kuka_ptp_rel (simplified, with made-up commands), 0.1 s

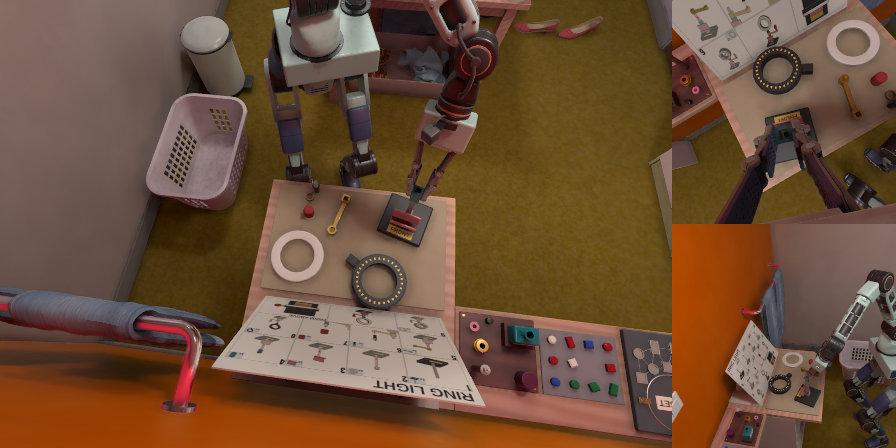R joints -8 23 24 107 -45 49 93, 538 138 976, 36 -25 -90, -57 -82 0, 21. Torso joints 318. Base. Camera 831 -93 1648, -35 5 -94, 20 98 -2

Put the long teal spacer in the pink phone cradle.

PTP_REL {A1 -0.45, A2 0.62, A3 -0.53, A4 0.66, A5 -0.94, A6 -0.99, A7 1.21}
GRIP(15.4)
